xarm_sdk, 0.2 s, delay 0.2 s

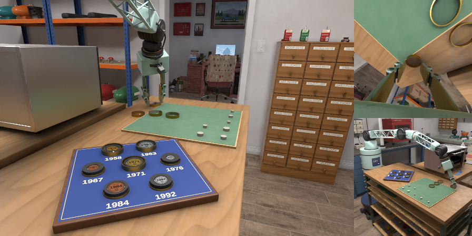R 1266 182 900, 40 16 -90, -64 75 -15, 56. Base. Camera 291 -255 1155, 90 29 -31, 32 -95 2
arm.set_servo_cartesian([1265.9, 182.3, 899.7, -170.3, 24.0, -135.4])
arm.set_gripper_position(269)
base.move(0.0, 0.0, 0.0)

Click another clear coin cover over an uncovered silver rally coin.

arm.set_servo_cartesian([1263.8, 180.9, 915.5, -170.6, 24.0, -135.3])
arm.set_gripper_position(231)
